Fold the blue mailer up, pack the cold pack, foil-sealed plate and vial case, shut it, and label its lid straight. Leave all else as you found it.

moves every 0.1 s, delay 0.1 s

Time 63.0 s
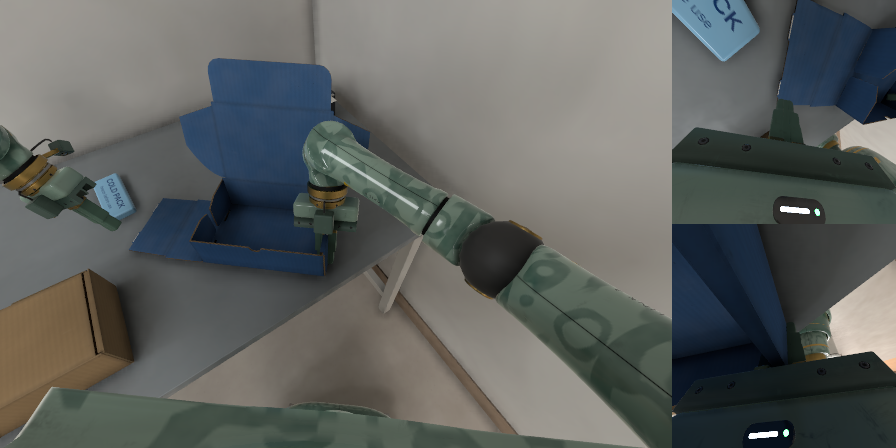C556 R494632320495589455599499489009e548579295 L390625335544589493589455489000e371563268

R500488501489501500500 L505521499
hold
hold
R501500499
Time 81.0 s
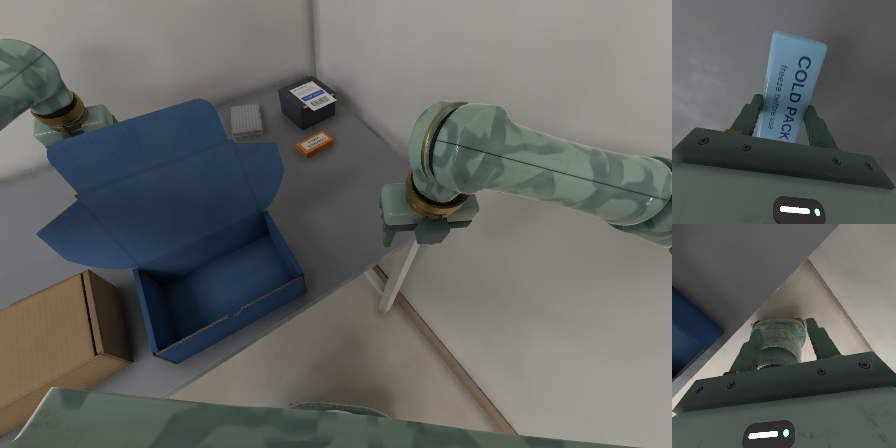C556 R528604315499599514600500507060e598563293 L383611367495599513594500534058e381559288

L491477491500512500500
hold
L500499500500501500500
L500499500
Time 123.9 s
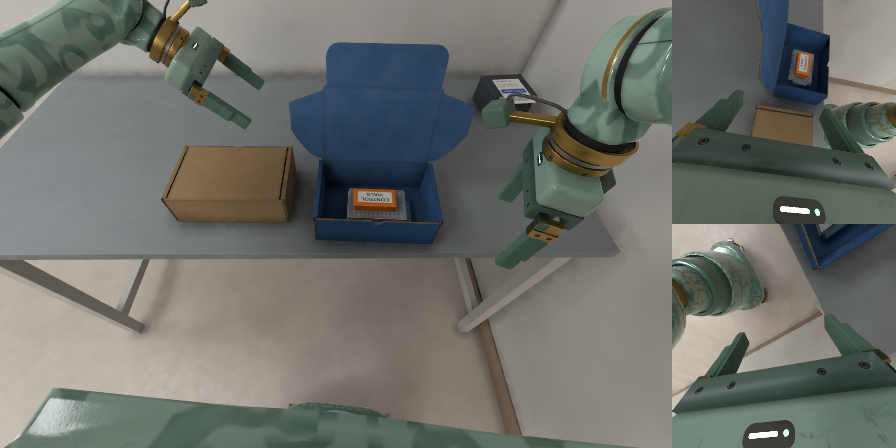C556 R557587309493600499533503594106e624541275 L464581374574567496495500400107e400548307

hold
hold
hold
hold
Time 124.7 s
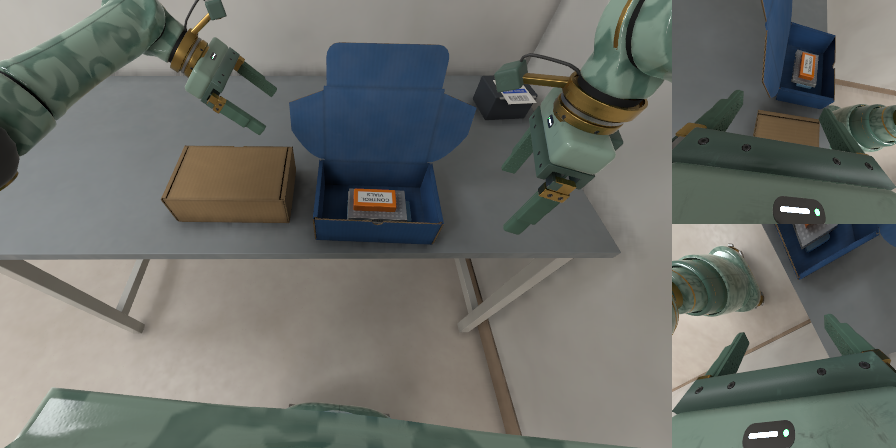C556 R561581322489599500527503596106e622540276 L470587376574567496494500400107e405551309

R517474556503492505500
R515477555504493505500
R510487557503493505500
R503496559503493504500
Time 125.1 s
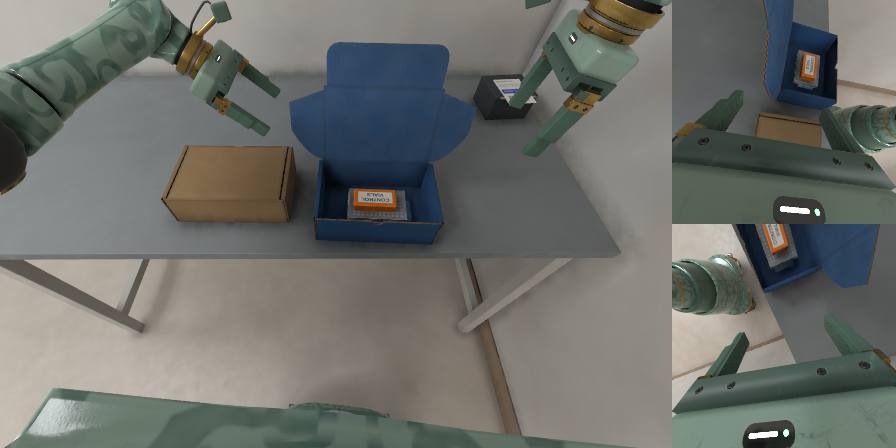C556 R568572347481598500516503599106e615538285 L470587377574567496495500400107e407552310

R494507557504493504500
R487514552504493504500
R490513533
R495506513502499500500
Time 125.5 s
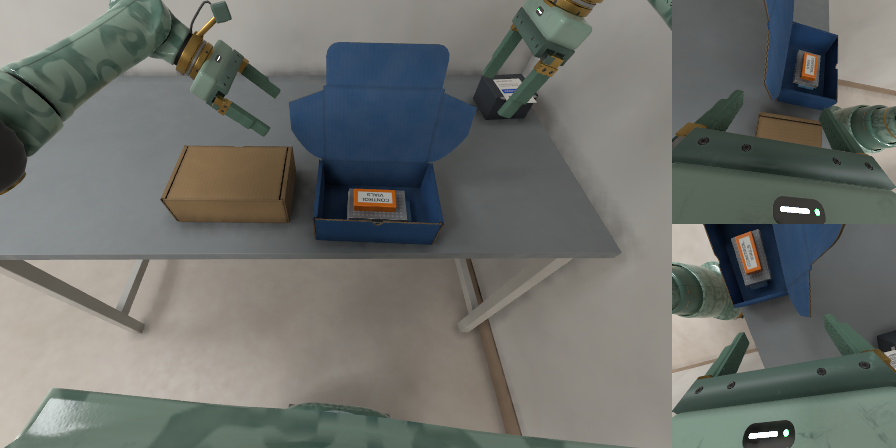C556 R565576370474597500505502600106e595539299 L470587376574567496495500400107e407552309

hold
hold
R496515500501501500500 L512510498500497500500
R492530500500503500500 L523521497500494500500
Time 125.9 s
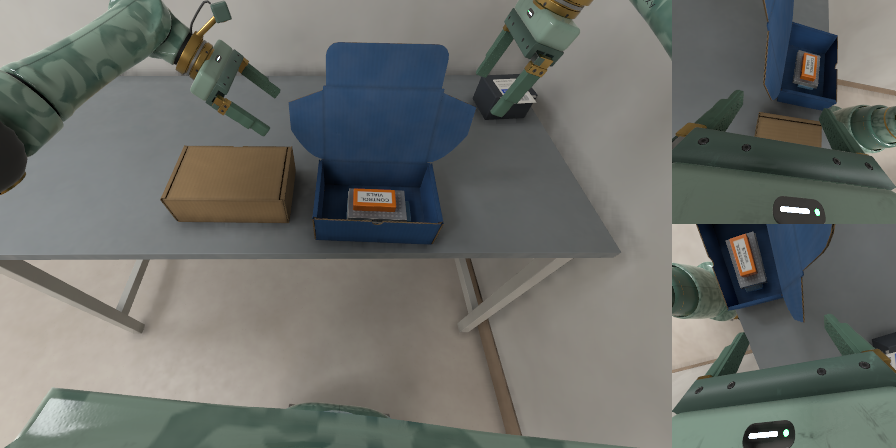C556 R564578372474597502505500600106e591539301 L471587377574567497495500400107e407552310

R492535500 L527524497
R493530500500501500460 L524520498500499500460
R494518500500500500460 L515512499500500500460
R497506500500500500460 L505504500500500500460
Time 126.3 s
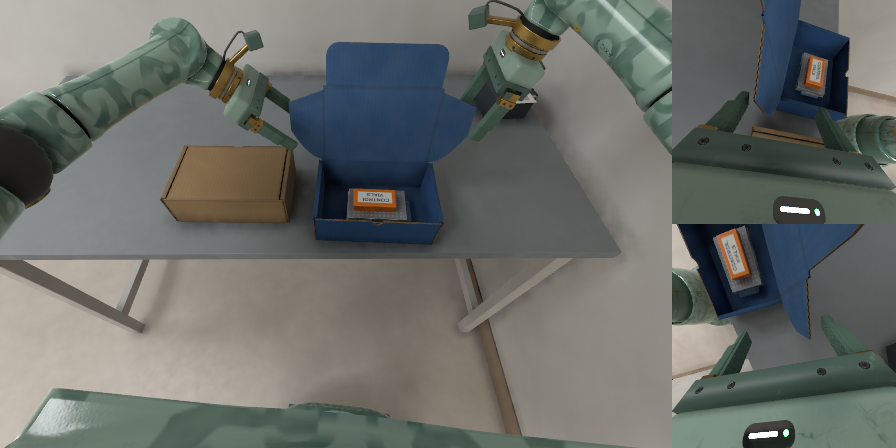C556 R561592372474597502508500600083e591547301 L482597375574567500500500400077e409557309

R499500499501500500460 L500500500501500500460
R500500499501500500460 L500500499501500500460
R501501500500500500470 L501500499500500500473
hold
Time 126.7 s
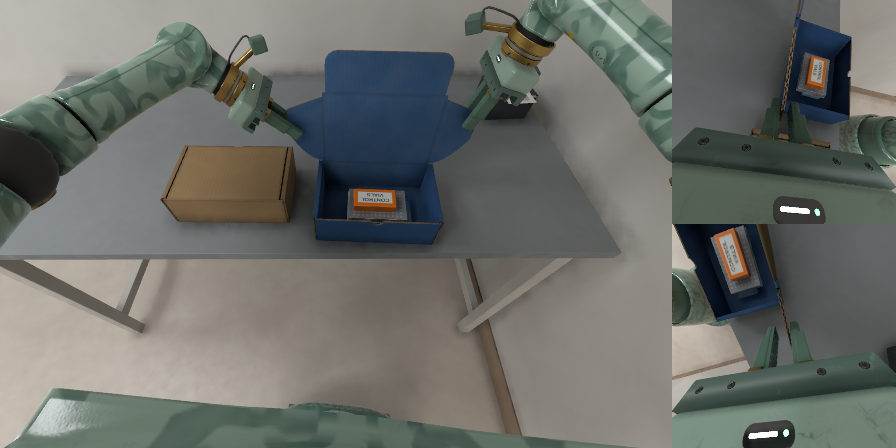C556 R560592372474597502508500600005e591548301 L482598376574567500500500400003e411558310

hold
hold
R499500496500512500500 L501500496500489501500
R498501492500523500500 L502500492499478501500
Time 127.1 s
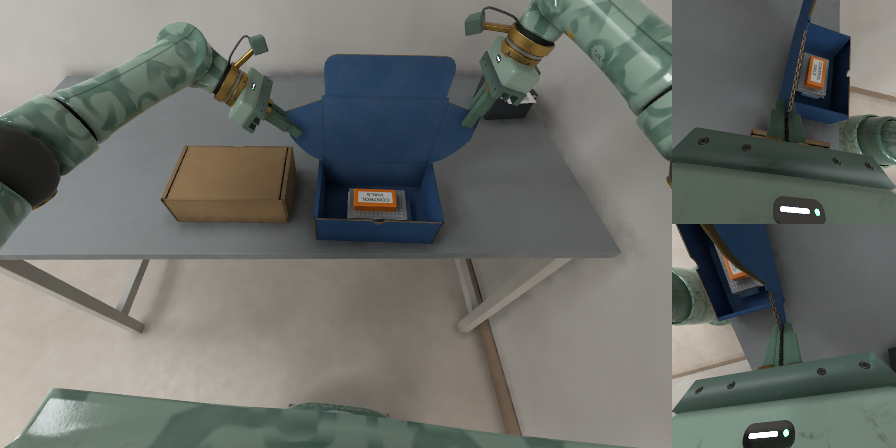C556 R561592372474597502510501599002e590548301 L482598376574567502502500400002e411558310

R496501491499527499500 L502500489498475501500
R496500493497527500500 L503500491497475501500
R495500495496527499500 L505500493496474502500
R495500495496528499500 L506500492496474502500
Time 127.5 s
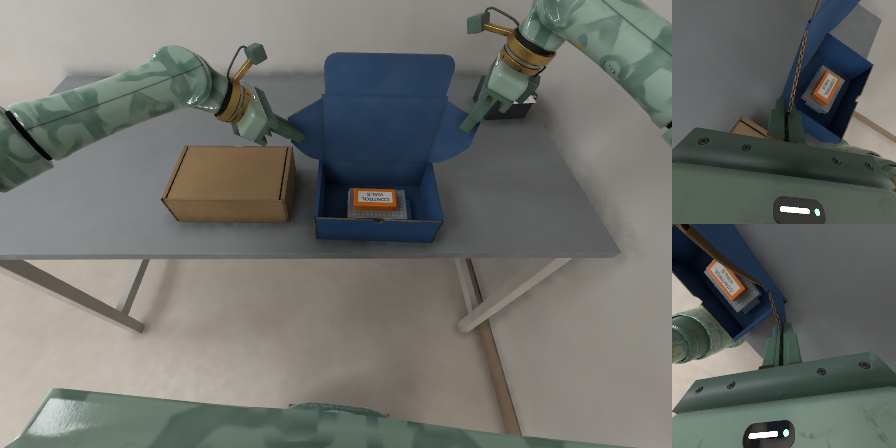C556 R559592369477597509548503588002e598549297 L483598372568568528541498409002e398557304

R494501495497528499500 L507500491497474502500e498484502
R493501495498528498500 L508501491497474502500
R493501494499528498500 L509501492498474502500
R493502495499528498500 L510501494499474503500
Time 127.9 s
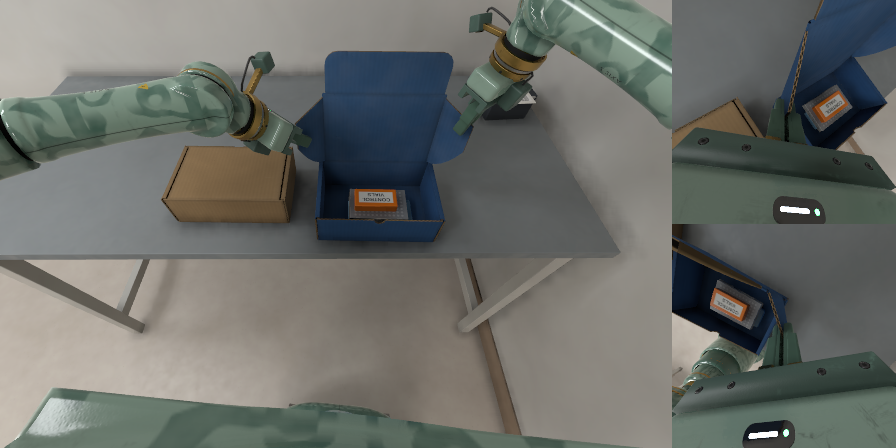C556 R556592366484598515580504560002e600548296 L486597369550570551574496433002e396551304

R493502495500528498500 L510502495500474503500
R493502495500527498500 L510502495500473502500
R493503496501527499500 L511503496501473502500
R493504496503527499500 L510504496503474501500
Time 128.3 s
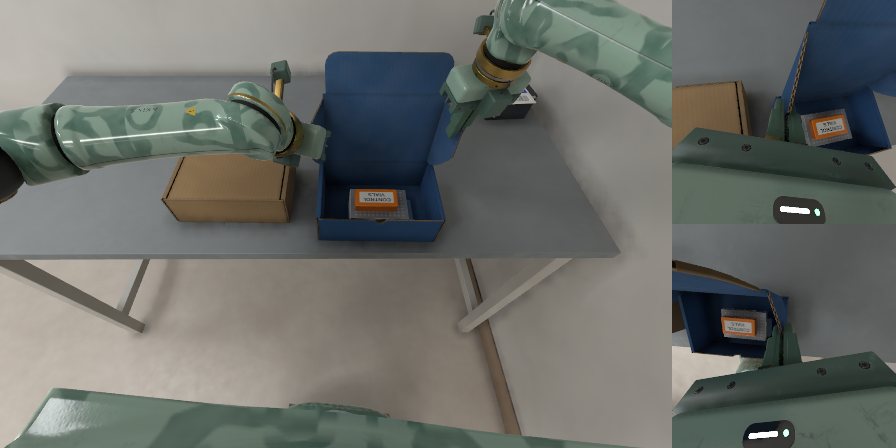C556 R552592364494598521597501523002e601545296 L490597366524570567595498468003e406554309

R494505494505524499500 L508505496506477501500
R496506493508520499500 L506506495508482500500
R499509490511512499500 L503508494512489500500e518514501
R501511488514506499500 L500510492514495500500
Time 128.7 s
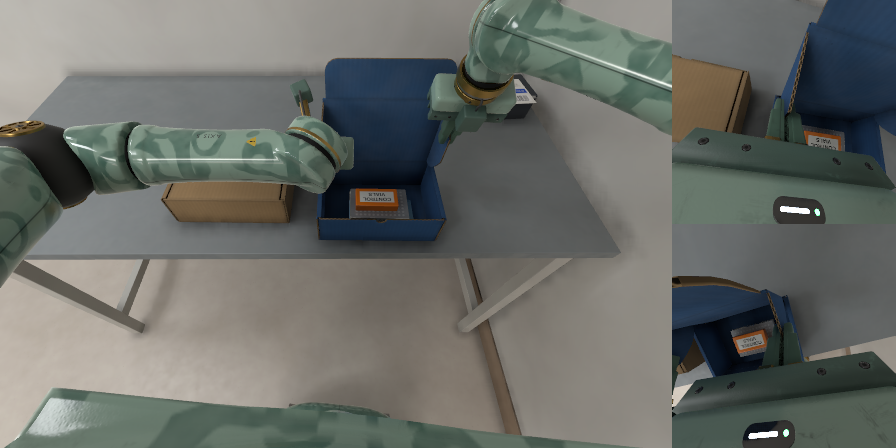C556 R548593361502594533600500493002e601543296 L494598363502561579600499498003e420560313

R502512487515503499500 L499511491515497500500
R502513487515503498500 L498511492516497499500
R502514488516502498500 L497511493516498499500
R502514489516501498500 L497511494516498500500
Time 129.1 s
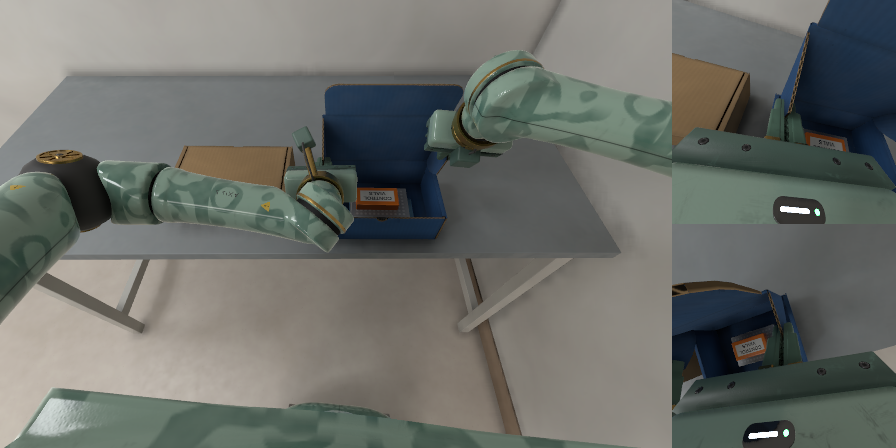C556 R548597355503583556599503489002e609548290 L494602359501539592600497500003e422568310

R502514490516501497500 L497511494516498500500e507518492
R503514491515502497500 L497511494516498499500e507516493
R503509494509502498500 L498507496510499499500
hold
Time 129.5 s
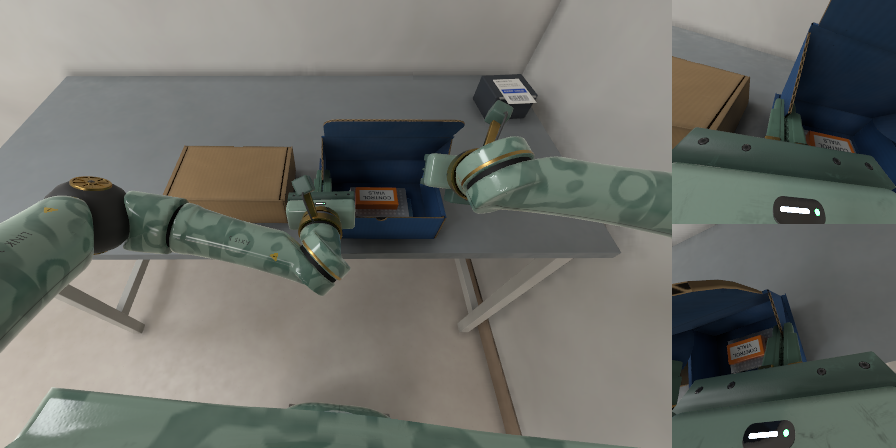C556 R547602351504567574599505490002e613557284 L494607356501516599600497500003e425575307

hold
R502500500500502499521
R502499498
R501492491
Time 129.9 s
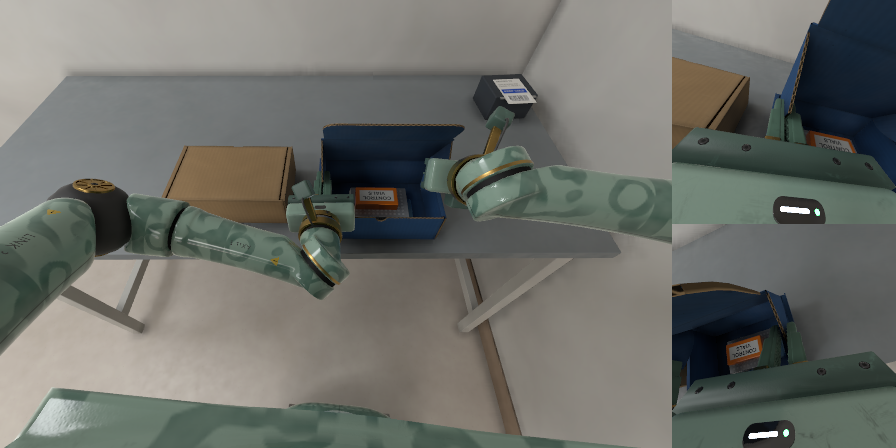C556 R548602350504567574599505490023e613558283 L494607356501516599600496500003e425576307

R499485484499500498500
R499479480498498498500
R500475480497495497500
R501474484494490495500
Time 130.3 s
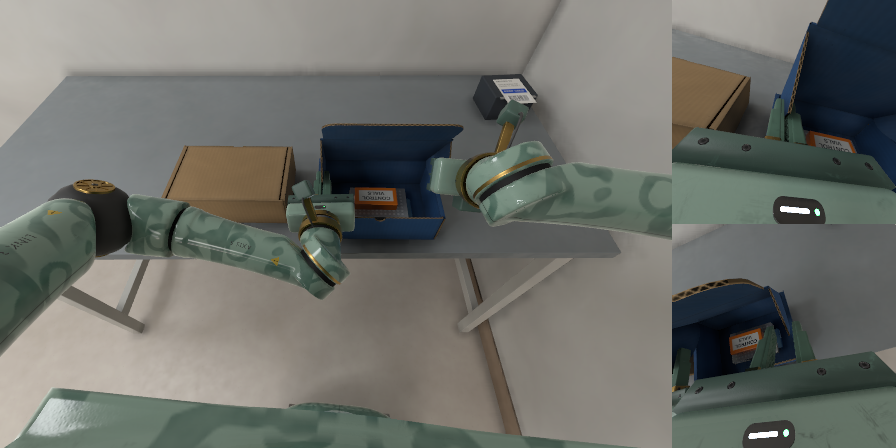C556 R548595343504568573600503492023e615555283 L494607356500516599600497500002e425576307

R503475490491486493500
R504473492489482492500
R505470492488480491500
R505469492487479490500
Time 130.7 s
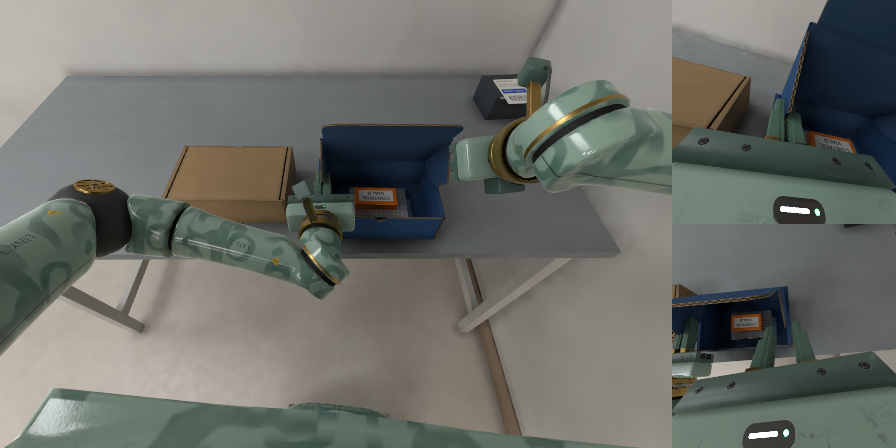C556 R549584338497577564598491515023e619546280 L494607356500516599600497500002e425576307

R504468494487478490500
R502468499488478491500
R499467505489478492532
R495466513490477493500
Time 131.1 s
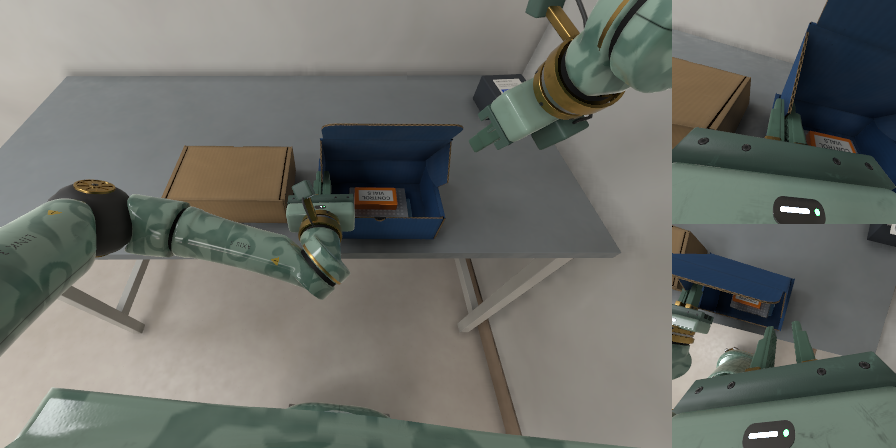C556 R551570337491588546586483549023e620535279 L494607356500516599600497500002e425576307

R491467520491475493500
R488472524492475494500
R486477526492475494500
R482488524492476493500
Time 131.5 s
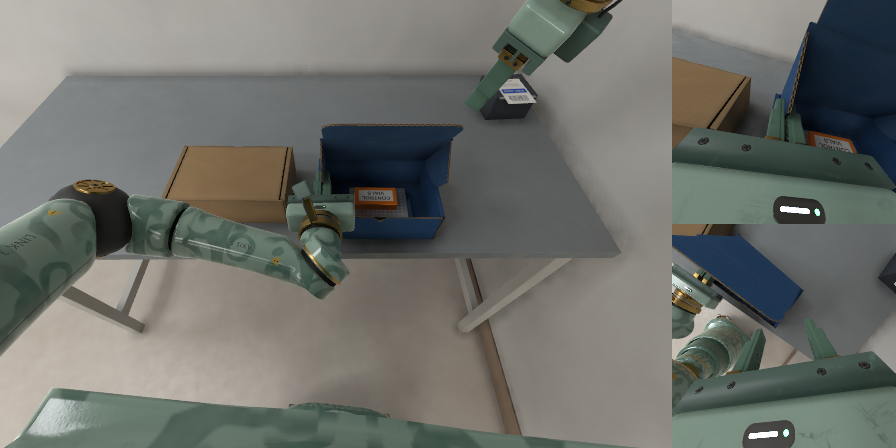C556 R547557346487595529560484579055e612527287 L494607356500516599600497500002e425576307

R478499522492477492500
R476509521492477491500
R474517520492477491500
R474522519492478491500
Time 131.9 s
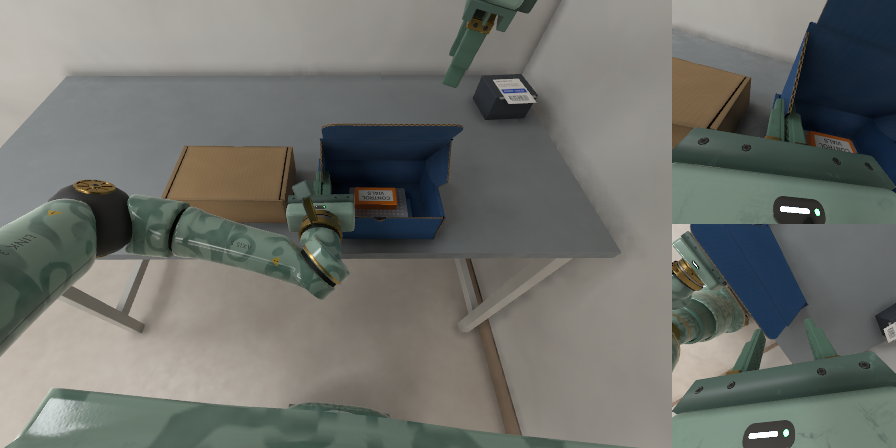C556 R538558356491599511526492596055e594524299 L494607356500516599600497500002e425576307

R477524516493480491500
R485529509496488494500
R494534500499495497500
R500531489
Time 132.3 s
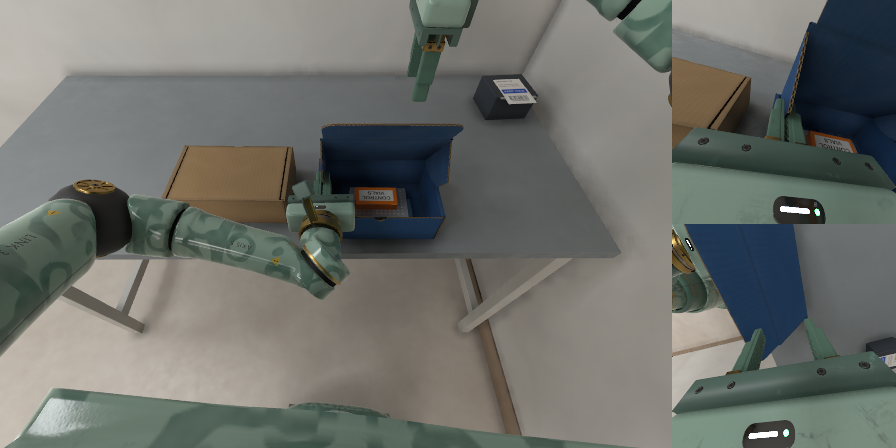C556 R529570361500600500502500600055e575528306 L494607356500516599600497500002e425576307

R500522482500500500507
R499519482
R500519487500500500510
R501522491
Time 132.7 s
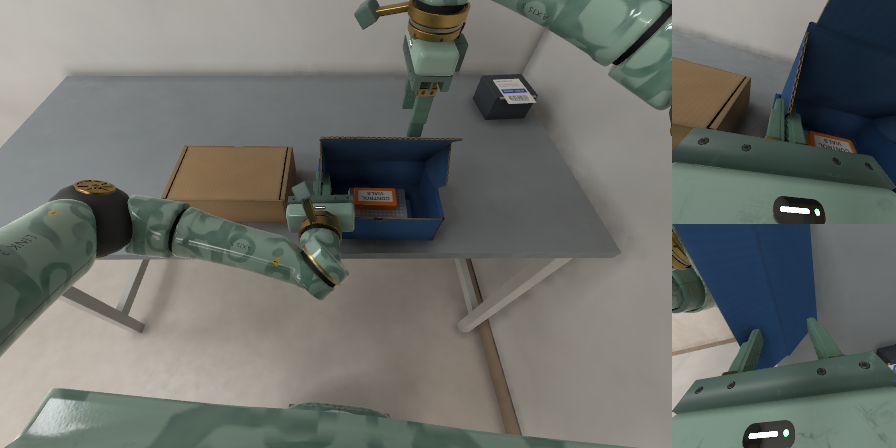C556 R529579354500600500501500600069e581535305 L494608356500515599600497500003e425577307

R501523495500500499497
R502524499
R502522502500500500487
R502521504
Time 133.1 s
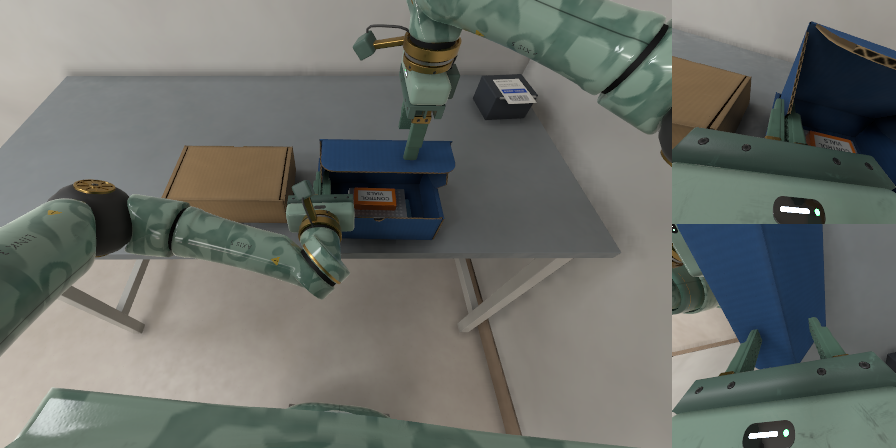C556 R529588352500600499501501600057e583540304 L494608356500516599600497501003e425576307

R501519507501500499488
R501515507505500499500
R501509506510500499500
R501505503509500500500
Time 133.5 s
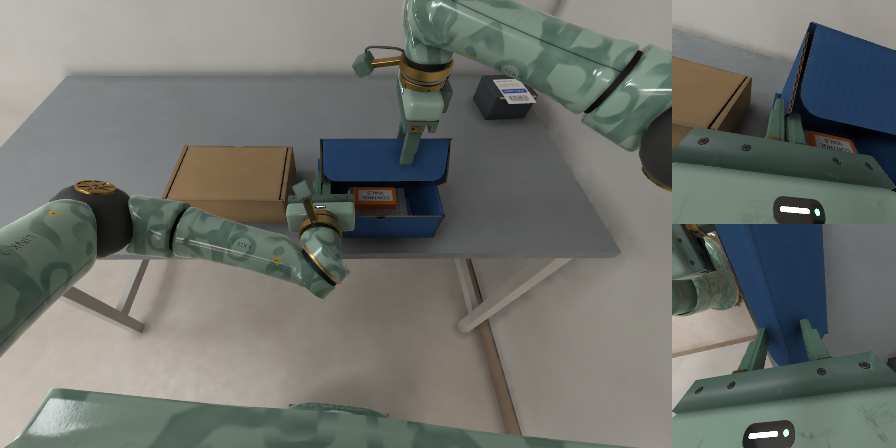C556 R529594354500600503500497600045e582544304 L494608356499516599600497501003e425577306

hold
R501502502
hold
hold
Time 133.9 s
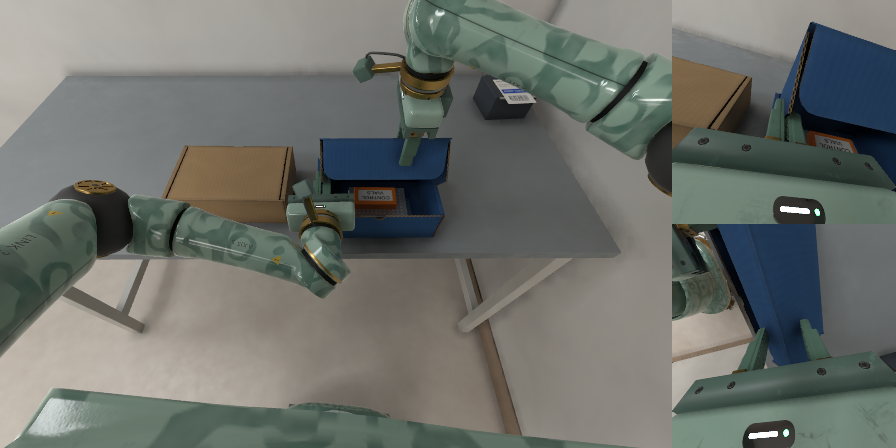C556 R529594355500600508500492600045e584546303 L494607356499516599600497501003e425577307

hold
L500499499501500499514
hold
hold
hold
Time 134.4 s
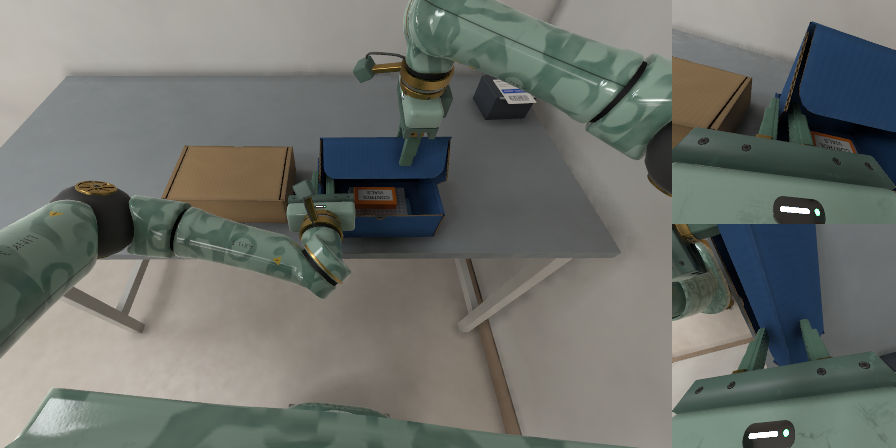C556 R529595355500600508500492600045e584546303 L494607356499516599600497502017e425577306

L500499496
L500496481
L500494467
L497493463
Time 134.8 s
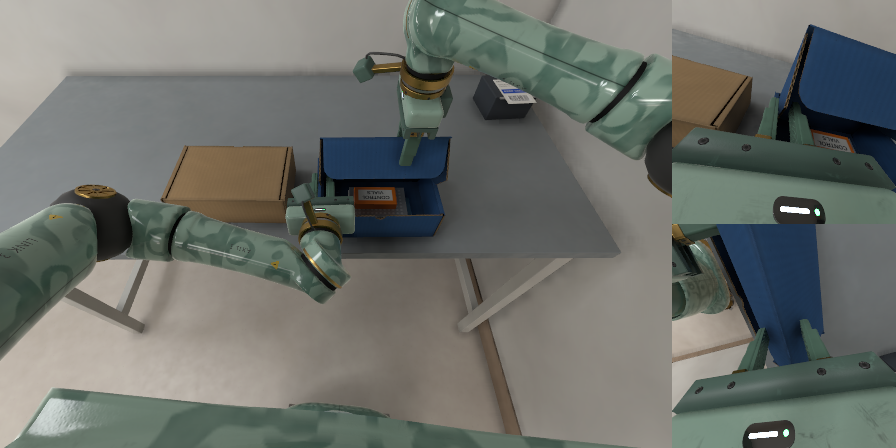C556 R529595355500600508500492600045e584546303 L494607352499516599600496501017e425579305

R500503500502501499500 L491491469
R500508498508500499500 L480488481
R499514495515499499500 L470486491500500500500
R500517494517500499500 L464484497
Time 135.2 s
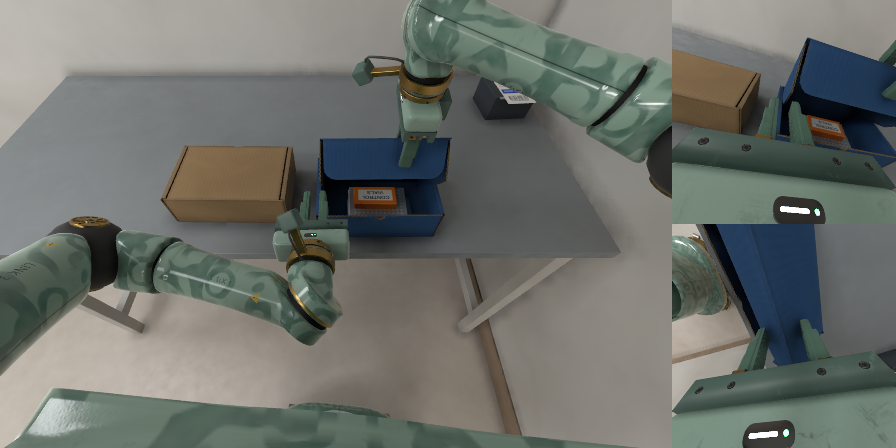C556 R529596355500599514500486599045e586547303 L489603339500516599600496501017e419585299

R500518493517500500500 L466485500
R501519494517500500500 L480491501
R501520495518500500500 L494498500
R501521495518500500500
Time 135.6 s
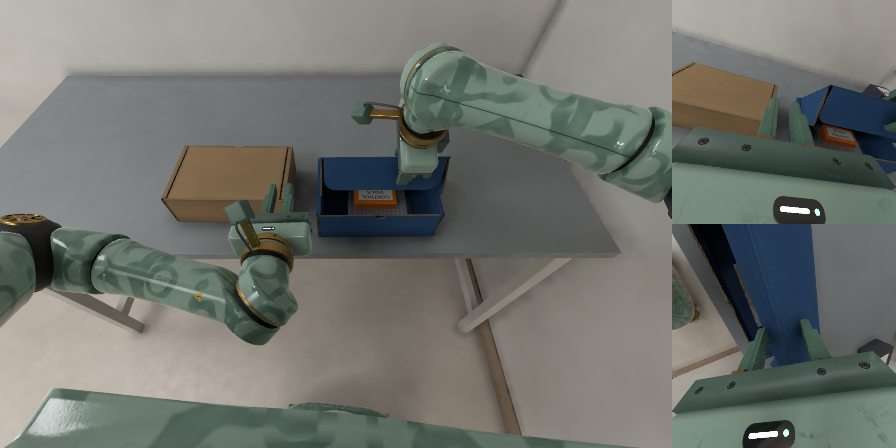C556 R529602352500592539499461592045e594555298 L477597339500516599600496501017e406580297

R501520496517500500500
R501520497516500499500
R501519497515500500500
R501512498509500500500
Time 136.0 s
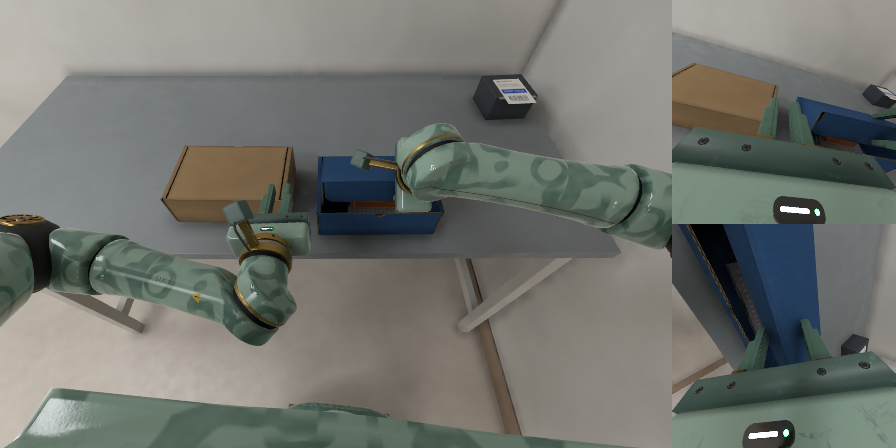C556 R529610349500578562499438578046e598565293 L476597338500516599600496501017e406580296

L500499500
hold
hold
R501500498492500500510
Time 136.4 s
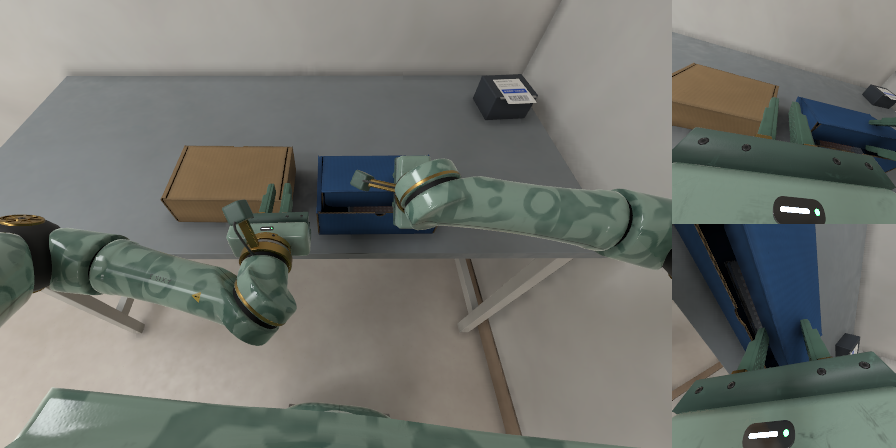C556 R529612349500573568500432573046e599568291 L476597338500516599600496501017e406580296

R501499495485500500500
R500497495482500500500
R500498494481501500519
R500498493482501500500
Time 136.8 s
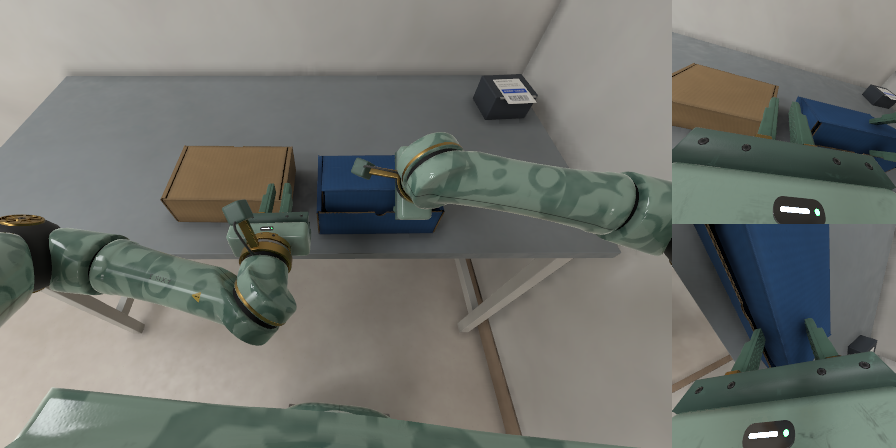C556 R529612347500584554499446584057e598564293 L476597338500516599600496501017e406580296

R500498493482500500500
R500500492482500500500
R500502491483500500500
R500507491486500501500
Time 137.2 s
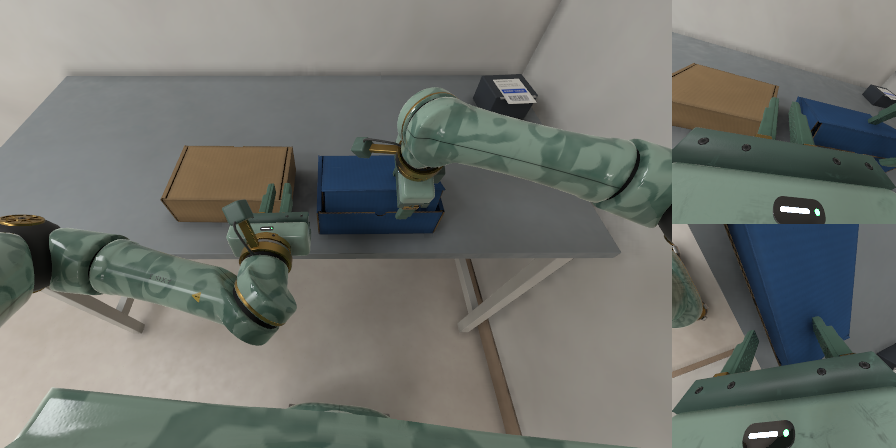C556 R529612344500596529499471596076e594559296 L476597338500516599600496501017e406580296

R500511492491500500500
R500516494495500500500
R500516497
R501515499
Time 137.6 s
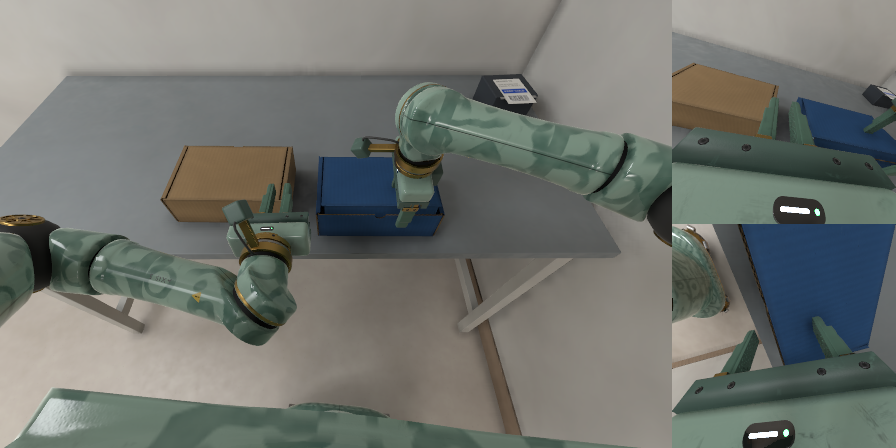C556 R529616341500599514499486599076e592560297 L476597338500516599600496501017e406580296

R501512499
R501507500
hold
hold
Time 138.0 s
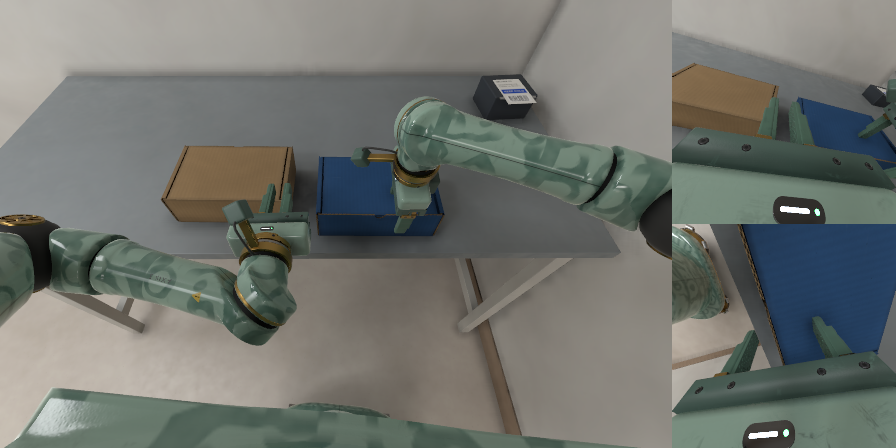C556 R529620341499599515499485599076e592562297 L476597338500516599600496501017e406580297

R502488500 L502500505493507506484
R505473501500500499500 L504499509486514511500e485458517
R516470505504501500500 L503498509483516513500e483449517
R531477508507501500500 L503498508482516514500e484450513
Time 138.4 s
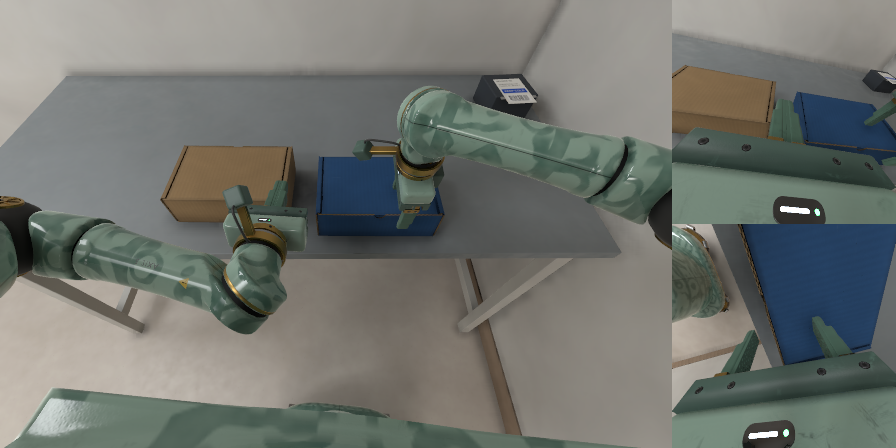C556 R530615341500599515499485599076e593559297 L477597340508526596599504491000e402572300

R544485511510500500500 L504498507482516514500e487453509
R550490515512501500462 L504497508482516513500e489455505
R552493515513501500500 L504498508483516513500e493458503
R553492515514501499500 L504498508483516513500
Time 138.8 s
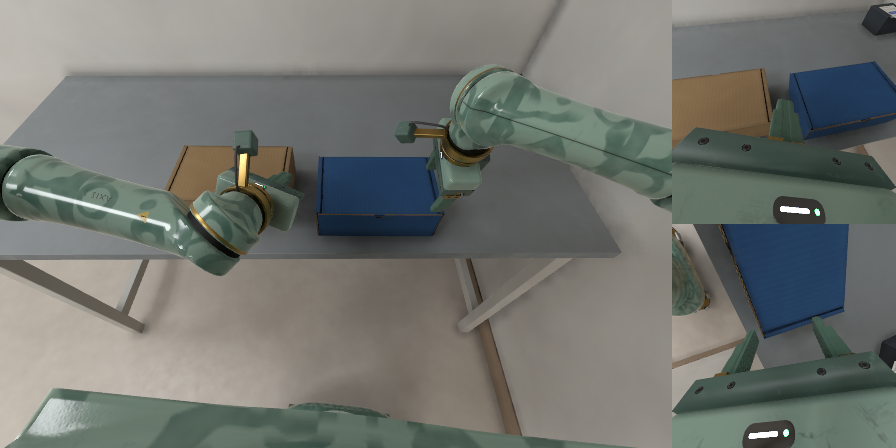C556 R547607346500596529500471596074e607556289 L478596344521553582592519464000e396551304

R553492514513501499500 L504497508482516513500
R549492514512500499500 L504497508483515512500
R530495509508500500500 L503498505490510508500
R509498502
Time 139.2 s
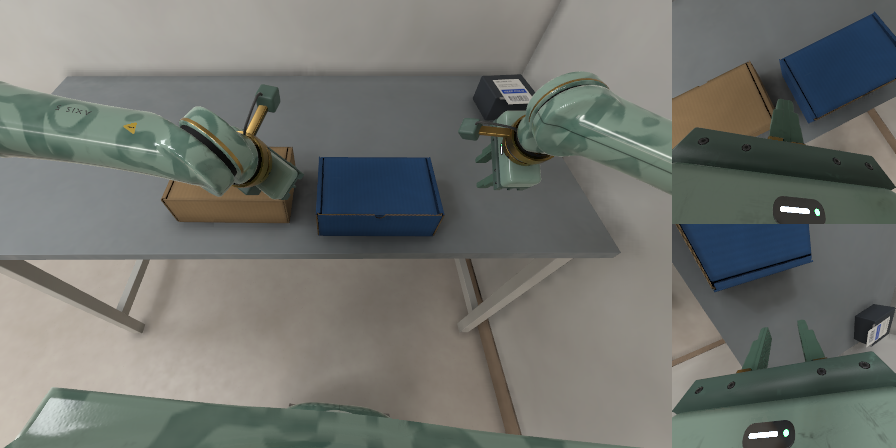C556 R570604353501588547500453588038e620557275 L480596348525576560576523439000e397536306

R500499500
hold
L500499499
B502500501
